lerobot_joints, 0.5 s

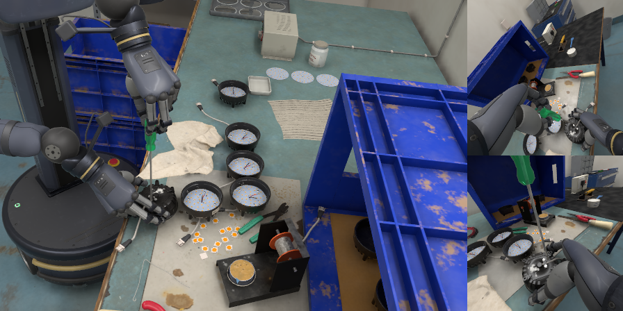R joints 28 27 -51 89 22 -35 80, 588 -32 28, 13 69 -71, 98 -19 0, 95, tips 15 -8 124, 24 102 125, 6 102 125, -9 40 66, -21 39 60. L joints 93 11 -93 86 57 -79 78, 603 -39 251, 0 1 -100, -100 1 0, 11, tips 14 -34 124, 23 -59 125, 6 -61 125, -10 -43 56, -22 -41 51. Torso joints 698. Camera 1139 -360 743, -52 53 -67, 65 75 9
{"right_j1.pos": 28.4, "right_j2.pos": 27.1, "right_j3.pos": -51.3, "right_j4.pos": 89.3, "right_j5.pos": 21.7, "right_j6.pos": -34.9, "right_j7.pos": 79.5, "right_grip.pos": 99, "right_thumb_x.pos": 15.1, "right_thumb_y.pos": -8.4, "right_thumb_z.pos": 124.0, "right_index_x.pos": 23.7, "right_index_y.pos": 101.7, "right_index_z.pos": 125.4, "right_middle_x.pos": 6.4, "right_middle_y.pos": 102.1, "right_middle_z.pos": 125.2, "right_ring_x.pos": -9.5, "right_ring_y.pos": 40.4, "right_ring_z.pos": 65.6, "right_little_x.pos": -21.1, "right_little_y.pos": 39.5, "right_little_z.pos": 59.5, "left_j1.pos": 93.3, "left_j2.pos": 11.2, "left_j3.pos": -92.9, "left_j4.pos": 85.9, "left_j5.pos": 57.2, "left_j6.pos": -79.2, "left_j7.pos": 78.2, "left_grip.pos": 11, "left_thumb_x.pos": 14.4, "left_thumb_y.pos": -34.0, "left_thumb_z.pos": 123.9, "left_index_x.pos": 23.0, "left_index_y.pos": -58.7, "left_index_z.pos": 125.0, "left_middle_x.pos": 5.8, "left_middle_y.pos": -60.9, "left_middle_z.pos": 124.7, "left_ring_x.pos": -9.8, "left_ring_y.pos": -42.8, "left_ring_z.pos": 55.6, "left_little_x.pos": -21.7, "left_little_y.pos": -41.4, "left_little_z.pos": 51.2, "t1.pos": 698.1}

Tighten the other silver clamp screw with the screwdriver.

{"right_j1.pos": 24.9, "right_j2.pos": 23.6, "right_j3.pos": -47.4, "right_j4.pos": 90.8, "right_j5.pos": 12.8, "right_j6.pos": -39.3, "right_j7.pos": 84.6, "right_grip.pos": 99, "right_thumb_x.pos": 15.3, "right_thumb_y.pos": -6.9, "right_thumb_z.pos": 124.0, "right_index_x.pos": 23.7, "right_index_y.pos": 100.3, "right_index_z.pos": 125.4, "right_middle_x.pos": 6.4, "right_middle_y.pos": 100.7, "right_middle_z.pos": 125.2, "right_ring_x.pos": -9.5, "right_ring_y.pos": 40.4, "right_ring_z.pos": 65.7, "right_little_x.pos": -20.8, "right_little_y.pos": 39.4, "right_little_z.pos": 59.5, "left_j1.pos": 93.5, "left_j2.pos": 9.5, "left_j3.pos": -92.8, "left_j4.pos": 84.8, "left_j5.pos": 56.8, "left_j6.pos": -82.9, "left_j7.pos": 83.1, "left_grip.pos": 0, "left_thumb_x.pos": 16.9, "left_thumb_y.pos": -59.0, "left_thumb_z.pos": 113.9, "left_index_x.pos": 20.9, "left_index_y.pos": -47.5, "left_index_z.pos": 120.9, "left_middle_x.pos": 5.5, "left_middle_y.pos": -45.9, "left_middle_z.pos": 116.9, "left_ring_x.pos": -9.9, "left_ring_y.pos": -42.1, "left_ring_z.pos": 56.0, "left_little_x.pos": -21.1, "left_little_y.pos": -40.6, "left_little_z.pos": 51.4, "t1.pos": 698.1}
